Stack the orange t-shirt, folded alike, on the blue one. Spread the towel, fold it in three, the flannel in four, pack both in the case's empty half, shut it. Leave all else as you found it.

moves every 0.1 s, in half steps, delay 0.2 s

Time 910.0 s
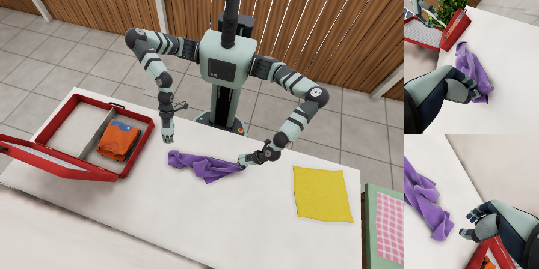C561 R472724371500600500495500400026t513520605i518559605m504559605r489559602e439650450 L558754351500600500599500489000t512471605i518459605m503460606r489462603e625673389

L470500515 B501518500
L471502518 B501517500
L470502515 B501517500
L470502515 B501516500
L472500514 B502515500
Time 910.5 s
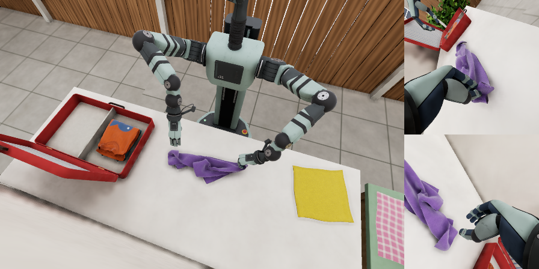C561 R480724368500600500495500400026t513520605i518559605m504559605r489559602e447650447 L559754351500600500599500489000t512471605i518459605m503460606r489462603e630673384

L472500514 B502514500
L473500512 B501514500
L477500513 B501514500
L479500512 B501512500
L480500510e491506495 B501511500
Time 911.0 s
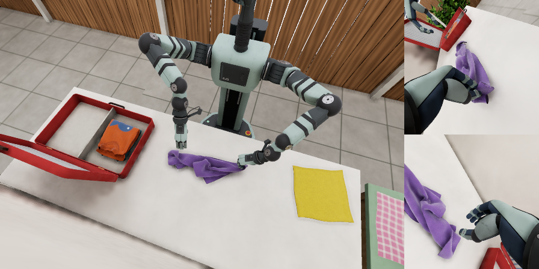C561 R487724365500600500495500400026t513520605i518559605m504559605r489559602e454650444 L558754350500600500599500489000t512471605i518459605m503460606r489462603e634672379

L482502509 B500510500
L484502509 B500509500
L489500509 B501507500
L489500507 B501506500
L490502505 B500505500
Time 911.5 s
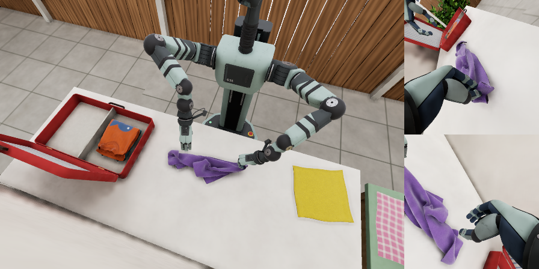C561 R492724363500600500495500400026t513520605i518559605m504559605r489559602e458650442 L559754350500600500599500489000t512471605i518459605m503460606r489462603e636673376

L494502504
B500501500
hold
hold
hold
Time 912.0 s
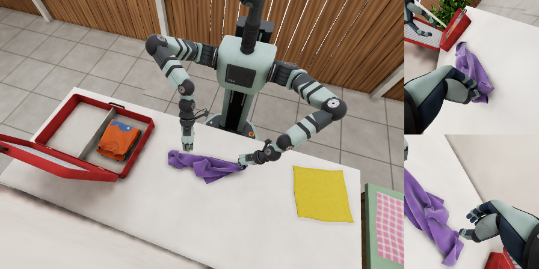C561 R493724362500600500495500400026t513520605i518559605m504559605r489559602e460650441 L559754351500600500599500489000t512471605i518459605m503460606r489462603e637673375

hold
L499500502
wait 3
R506512494500496500500t500497500i500503500m500503500r500503500
R513524485500492500500t500494500i500506500m500506500r500506500
R520538477500490500500t500492500i500508500m500507500r500507500
